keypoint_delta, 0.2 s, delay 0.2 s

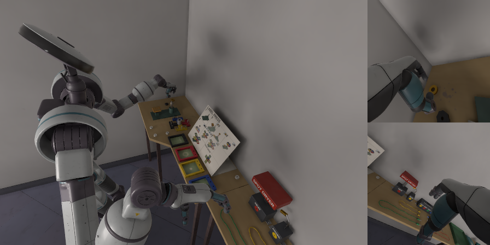R 91 632 307, 34 93 -15, 92 -30 24, 119, tips 21 -14 152, 30 130 154, 6 130 155. L -90 933 1607, 6 99 13, -57 14 -81, 24, tips 24 -27 136, 25 -88 136, 8 -54 92. Base. Camera 1019, 2 62 78, 100 -3 0

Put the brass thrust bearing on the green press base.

R500500500t500500500i500500500m500500500 L522541544474495471494508467t500502498i499497499m500500501 B500500500
